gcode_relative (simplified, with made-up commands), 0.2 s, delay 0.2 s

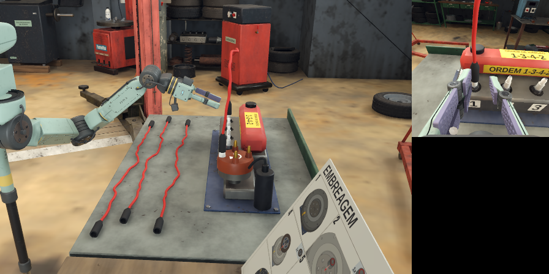R 828 313 149, 93 1 -38, 3 -100 5, 30. Base. Camera 869 -1044 573, -5 92 -38, 100 6 1

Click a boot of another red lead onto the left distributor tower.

G91 G1 X-9.5 Y-37.0 Z-6.1 A-4.6 B4.6 C4.5 S38.0
